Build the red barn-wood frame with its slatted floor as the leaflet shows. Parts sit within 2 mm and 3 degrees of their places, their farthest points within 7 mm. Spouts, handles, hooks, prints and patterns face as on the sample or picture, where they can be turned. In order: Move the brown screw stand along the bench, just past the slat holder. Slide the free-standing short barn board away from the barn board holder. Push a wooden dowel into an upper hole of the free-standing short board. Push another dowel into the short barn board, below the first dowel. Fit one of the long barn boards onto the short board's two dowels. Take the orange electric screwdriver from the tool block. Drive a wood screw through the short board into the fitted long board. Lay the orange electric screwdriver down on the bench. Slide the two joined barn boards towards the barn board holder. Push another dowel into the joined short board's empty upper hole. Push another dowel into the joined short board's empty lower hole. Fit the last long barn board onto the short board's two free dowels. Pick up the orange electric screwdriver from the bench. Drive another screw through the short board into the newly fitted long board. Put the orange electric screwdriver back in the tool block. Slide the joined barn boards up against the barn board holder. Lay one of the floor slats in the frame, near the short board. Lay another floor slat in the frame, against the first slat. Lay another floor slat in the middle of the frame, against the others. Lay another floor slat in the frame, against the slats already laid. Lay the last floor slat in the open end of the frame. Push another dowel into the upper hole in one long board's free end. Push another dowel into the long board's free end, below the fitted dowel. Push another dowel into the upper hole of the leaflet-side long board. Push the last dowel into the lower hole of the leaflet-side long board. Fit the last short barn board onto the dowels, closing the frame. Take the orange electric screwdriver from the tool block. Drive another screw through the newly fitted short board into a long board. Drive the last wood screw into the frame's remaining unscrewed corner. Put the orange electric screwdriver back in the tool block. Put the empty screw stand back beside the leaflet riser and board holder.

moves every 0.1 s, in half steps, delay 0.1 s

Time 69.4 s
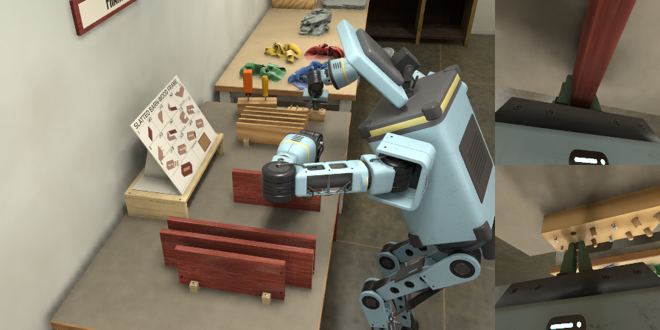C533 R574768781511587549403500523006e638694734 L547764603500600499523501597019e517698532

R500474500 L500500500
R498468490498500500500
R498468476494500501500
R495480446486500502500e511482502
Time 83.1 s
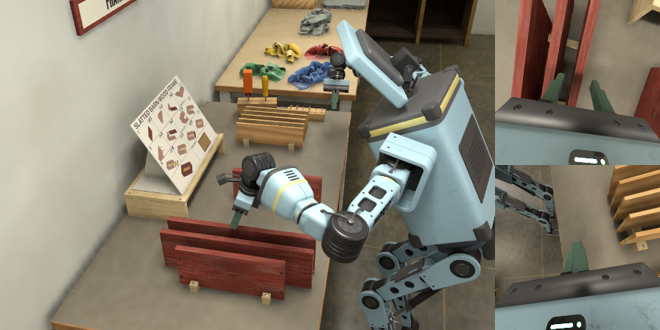C533 R588749741485577438403500523000e663703738 L485736537467594508524500597050e553699475

hold
L502512502
L504526501498502500500
L504548501
L504562501
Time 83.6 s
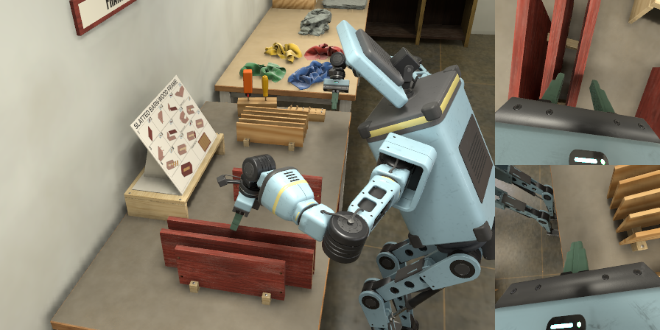C533 R588749741485577438403500523000e664703738 L485739537467594508524500597050e553700475

L502564502
L500558500
L500542500
L500524500
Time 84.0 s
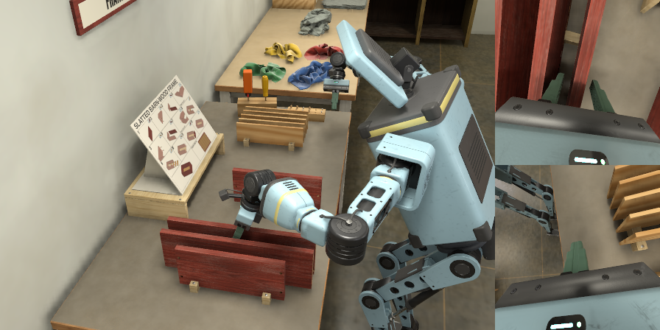C533 R588749741485577438403500523000e664703738 L486752538467594508524500597050e554701474

hold
hold
L500500500500500502460
L500500500500500502460
